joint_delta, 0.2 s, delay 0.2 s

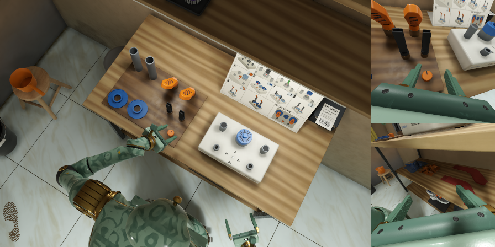R joints -25 21 4 84 132 -53 72, 287 -258 702, 68 63 -37, 70 -71 5, 110. L joints -1 43 -23 125 31 -54 -142, 447 215 882, 74 -30 -60, -37 -93 0, 58. Torso joints 354. Base. Camera 144 -47 2266, 26 15 -95, 51 -86 0

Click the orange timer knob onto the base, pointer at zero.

R500500500500500501500500 L485515504480490544488500 B500500500
